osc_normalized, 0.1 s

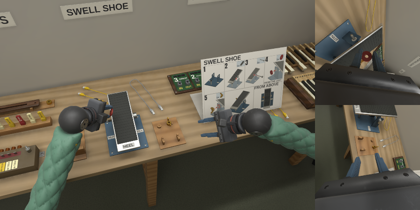R 734 -111 150, 52 54 -66, 80 -4 60, 43. L 912 227 164, 55 -51 -66, 47 -46 75, 29. Base. Camera 317 224 881, 61 -21 -77, -31 -95 2

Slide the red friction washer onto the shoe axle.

[0.000, 0.000, 0.000, 0.000, 0.000, 0.000, 0.22, 0.023, 0.067, -0.057, -0.083, 0.048, 0.048, 0.99, 0.000, 0.000, 0.000]
